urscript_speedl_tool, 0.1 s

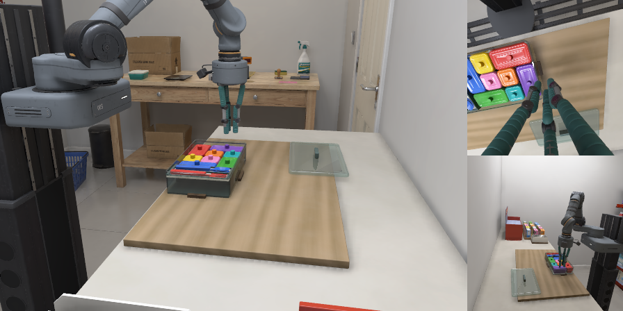R -11 300 1125, 0 100 1, -34 -1 94, 17. Base. Camera 409, 0 33 95, 100 0 0

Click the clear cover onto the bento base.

speedl(in_tool([0.000, 0.000, 0.000, 0.00, 0.00, 0.00]), a=5)
rq_move(220)
set_base([-0.011, 0.260, 0.00])
